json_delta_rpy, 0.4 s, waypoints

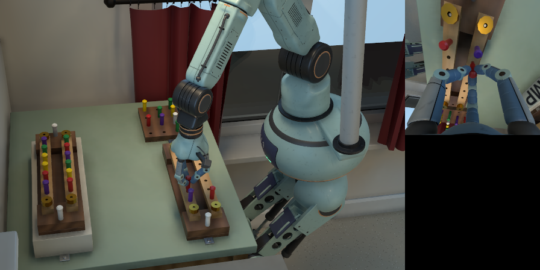R 358 250 94, 0 0 -100, 96 -27 0, 7, tips 0 -11 145, 11 6 145, -9 5 146. Base. Camera 659 1476 1155, -21 -78 -59, -97 22 5

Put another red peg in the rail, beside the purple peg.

{"arm": {"position": {"x": 0.0, "y": -0.2, "z": -4.2}, "grip": 0.00, "thumb": {"thumb_x": 0.0, "thumb_y": 10.7, "thumb_z": -5.8}, "index": {"index_x": -13.8, "index_y": -7.8, "index_z": -8.7}, "middle": {"middle_x": 14.6, "middle_y": -7.9, "middle_z": -8.9}}, "base": {"forward": -0.2, "left": 0.0, "turn_left": 0.0}}
